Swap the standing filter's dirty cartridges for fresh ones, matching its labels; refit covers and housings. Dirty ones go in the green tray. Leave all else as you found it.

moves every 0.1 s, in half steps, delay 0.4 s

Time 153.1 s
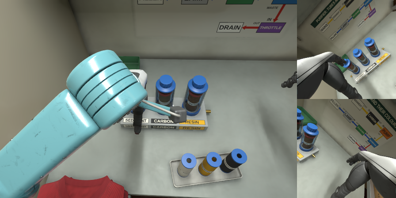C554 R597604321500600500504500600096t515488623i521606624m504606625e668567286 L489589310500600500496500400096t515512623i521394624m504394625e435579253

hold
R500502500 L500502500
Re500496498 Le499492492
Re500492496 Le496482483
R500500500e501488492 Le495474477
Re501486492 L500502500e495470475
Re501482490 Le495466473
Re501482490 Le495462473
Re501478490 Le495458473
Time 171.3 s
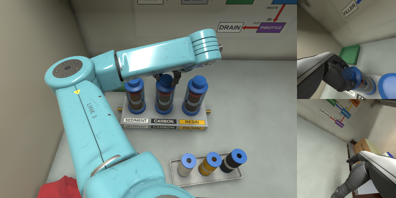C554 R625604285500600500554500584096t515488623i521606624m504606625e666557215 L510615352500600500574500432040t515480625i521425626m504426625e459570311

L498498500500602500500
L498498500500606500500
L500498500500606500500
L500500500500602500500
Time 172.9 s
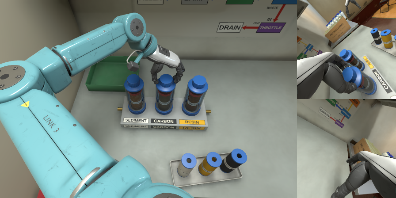C554 R625604285500600500554500584096t515488623i521606624m504606625e666557215 L510615352500600500400500498051t515486625i521420626m504420625e441561298

L500500500500592502500t500494500i500505500m500505500
L500500500502572502500t500494500i500505500
L498500500502542502500t500495500i500505500m500505500
Lt500497499i500502499m501500500
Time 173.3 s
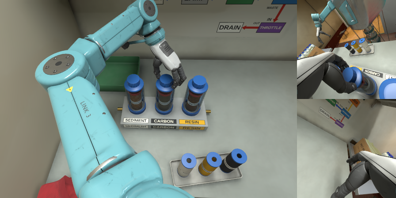C554 R625604285500600500554500584096t515488623i521606624m504606625e666557215 L510615352501600500428501569051t515486625i521420626m504420625e457566310

L500500500500504502500t501487497i499508498m500503499
Lt502477494i499514497m500505498
Lt502472492i499517496m500508498
L500500498500496500500t502475493m500505499
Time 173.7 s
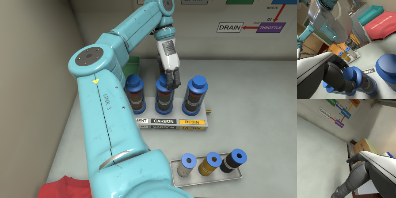C554 R625604285500600500554500584096t515488623i521606624m504606625e666557215 L510615352501600500463500593041t515481625i521425626m504425625e470568317

L500500498502476500500t502475493i500517496m500506499
L500500498502450500500t502477494i500515497m500505499
L500500498500422500500t502480495i500513497m500504499
L500500500500402500500t502483496i499510498m500503499e417484457
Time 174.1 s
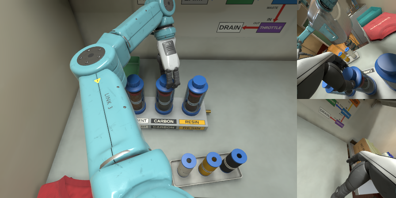C554 R625604285500600500554500584096t515488623i521606624m504606625e666557215 L510615352500600500465501594036t515478624i521427625m504428624e470568317

L500500500500394500500t503486498i499508499m500502500
L500500498500392498500t503488498i499507499m500501500
L500500500500394498500t503489498i499506499
L500500500500394498500t503490498i499505499
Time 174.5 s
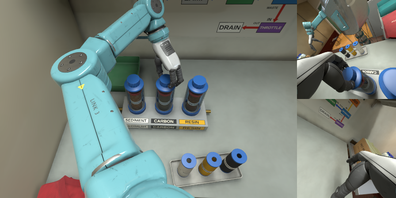C554 R625604285500600500554500584096t515488623i521606624m504606625e666557215 L510615352500600500429500571036t514479624i522428625m504429624e462568313

L502500500500402498500t503491499m500501500
L502500498500412498500t502490498i500506499
L502500498500418500500t502488498i500508499
L502500498500420500500t503488498
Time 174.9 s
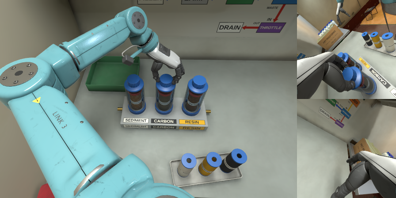C554 R625604285500600500554500584096t515488623i521606624m504606625e666557215 L509615352499600500400499500037t514479624i521427625m504428625e445562301

L502500500500420500500t504487498i499509499m500503499
L502502500498416500500
L502500500500408500500
L502500500500400500500t504490499i500507499
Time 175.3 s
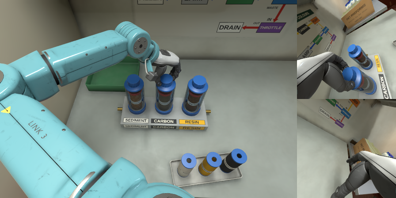C554 R625604285500600500554500584096t515488623i521606624m504606625e666557215 L509615352499600500416499445037t514479624i521427625m504428625e437557292

L502500502502396500500t504492499i500507499m500502500
L502500502500392502500t504493499i500506499e566540565
L502500502500390502500t504493499
L502500502500400502500t502496500i500503500m500501500
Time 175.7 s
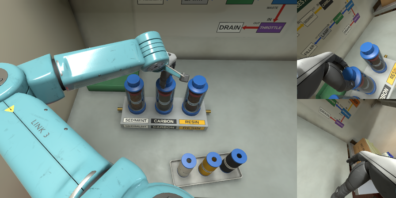C554 R625604285500600500554500584096t515488623i521606624m504606625e666557215 L509614352500600499463499407036t514478624i521426626m504427625e437558293

L502500500500416502500t500499500i500501500m500500499
L502500500500440502500t499500500i500499500m500499500
L502500502500468502500t500501500i500498500m500498500
L500500500500500502500t501502500i500498500m500498500e505492505
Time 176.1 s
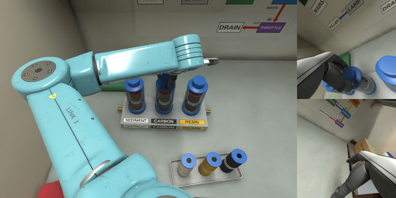C554 R625604285500600500554500584096t515488623i521606624m504606625e666557215 L510614352501600500547500412037t514479625i521426626m504428625e449565305

L500500500500536502500t501503500i500497500m500497500
L500500500498566502500t501506500i500495500m500494500
L498500500498588500500i500496500m500496501
L498500500500602500500t501503500i500498500
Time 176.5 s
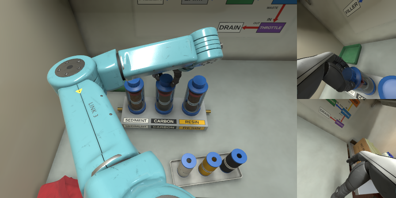C554 R625605285500600500554500584096t515488623i521606624m504606625e666557215 L510614352501600501575500433041t513481625i521425626m504425625e460570311

L498500500500606500500
L500500500500606498500m501500500
L500500500500602498500
L498498500500596498500
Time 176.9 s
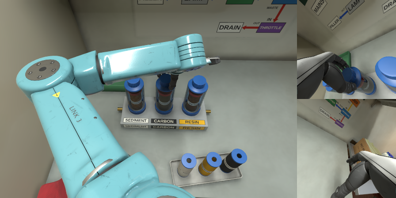C554 R625604285500600500554500584096t515488623i521606624m504606625e666557215 L510615352500600499532500405051t514486625i521420626m504420625e451566306

L500498502500590498500
L500498504500584498500
L500500504500582500500
L500500502500582500500
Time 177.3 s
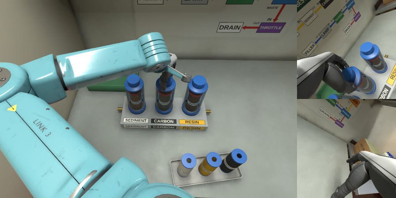C554 R625604285500600500554500584096t515488623i521606624m504606625e666557215 L510615352499600499457499410051t515486625i521420626m504420626e438558294

L500500500500586498500
L500498500500594498500
L502500500500602500500e554530553
L502500500502606500500
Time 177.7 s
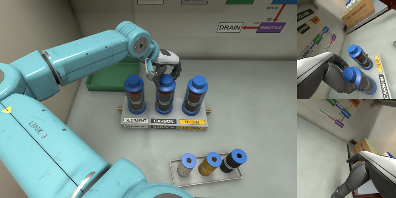C554 R625604285500600500554500584096t515488623i521606624m504606625e666557215 L510615352499600500417499445051t515486625i521420626m504420626e437557293

L502500500502608500500
L500502498500608502500
L500502498500606502500t500497500i500503500m500503500e590510554
L500500500502590502500t500495500i500506500m500506500
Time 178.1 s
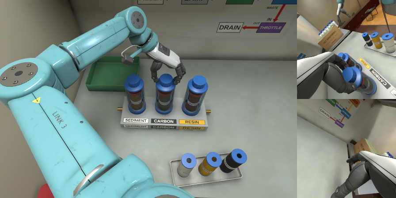C554 R625604285500600500554500584096t515488623i521606624m504606625e666557215 L510614352500600500400500509051t515486625i521420626m505420626e444562301

L500498500502570502500t500495500
L500500500500542504500t500495500i500506500m500505500
L500500500500512502500t500499499i500502499m500501499
L500500500502476502500t500492499i499506499m500502499
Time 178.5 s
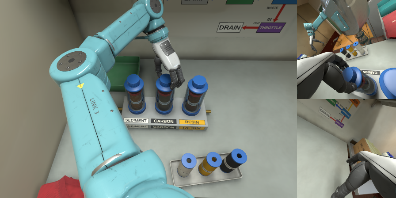C554 R625605285500600500554500584096t515488623i521606624m504606625e666557215 L510615352502600500443501582048t515485625i521421626m505422626e462567313

L498500500502446502500t501484497i499510498m500504499
L498500500500418500500t502476494i499515496m500507498
L500500500500400498500t503483497i499511498m500504499
L500500500500394498500t503485497
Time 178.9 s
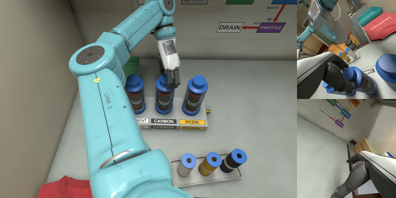C554 R625604285500600500554500584096t515488623i521606624m504606625e666557215 L510614352501600500462501593040t515482625i521427625m505427625e470567317

L500498500500394500500
L500500500500392500500t503486497i500510498
L500500500500394498500t502488497i500508498m500503499
L500500498500404498500t502489498i500507498m500502499
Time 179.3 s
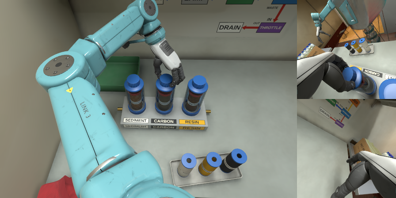C554 R625604285500600500554500584096t515488623i521606624m504606625e666557215 L510614352500600500416500553037t514480624i521428625m504428625e457567310

L500500498500412498500t502490498
L500500498500418498500t503488498i499508498m500503499
L502500498500420500500t503484497i499510498m500504499
L502500498500420500500t504482497i499512498m500505499
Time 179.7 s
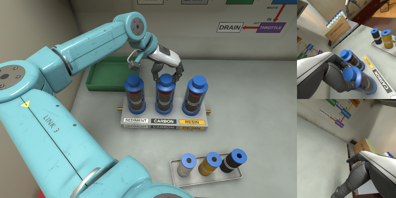C554 R625604285500600500554500584096t515488623i521606624m504606625e666557215 L510614352499600500402499479037t514480624i522428625m504428625e441561298

L502500498500416500500
L502498500500408500500t505482496i499513497m500507498
L502500500500400500500t504484497i499513498m500507499
L502500500502396500500t504486497i499511498m500506499e550534555
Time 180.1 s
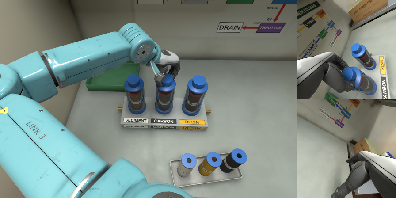C554 R625604285500600500554500584096t515488623i521606624m504606625e666557215 L510614352499600500431499427037t513480624i521427625m504428625e436556292

L502498500502394502500t504488498i500510498m501505499
L502500500500392502500t504490498i500509498m501504499
L502500500500400502500t502495499i500504499m500502499
L504498500500418502500t500499500i499500500m499500500
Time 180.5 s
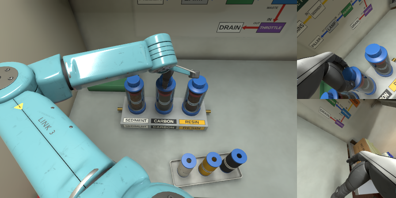C554 R625604285500600500554500584096t515488623i521606624m504606625e666557215 L509614352500600499483499401037t514479624i521427625m504428625e439559296

L504498500500444502500t499500500i499499500m499499500
Lt500501500i500498500m500499500
L498500498498492502500t500502500i500498500m500498500
L498500498t500503500i500497500m500498500
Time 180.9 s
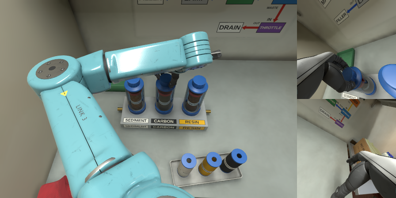C554 R625604285500600500554500584096t515488623i521606624m504606625e666557215 L509614352501600500562500421038t514480624i522427625m504428625e454567308

L500500500500500502500t501505500i500494500m500495500
Li500496500m501496500
Lm501497500
L500500500500514500500
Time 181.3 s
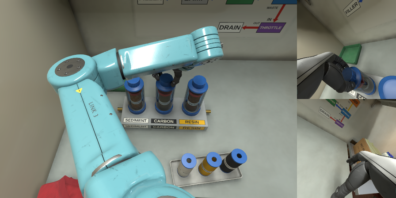C554 R625604285500600500554500584096t515488623i521606624m504606625e666557215 L510614352500600500575500434041t514481624i521424625m503425625e460570312

L500500500500540500500
L498500500500566500500
L498500500500588500500
L500500498500602500500
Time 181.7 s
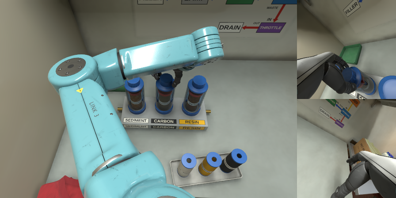C554 R625604285500600500554500584096t515488623i521606624m504606625e666557215 L510614352500600500575500434050t515486624i521420625m504421625e460570312

L500500498500608498500
L500498500500606498500
L500498500500602498500
L500500500498596500500
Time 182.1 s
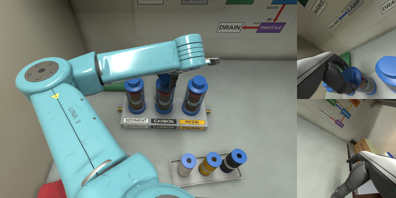C554 R625604285500600500554500584096t515488623i521606624m504606625e666557215 L510614352499600500539500408051t515486624i521420625m504420625e450566306

L498500502500588500500
L498498504500584498500
L500498502500582498500
L502500502500582498500
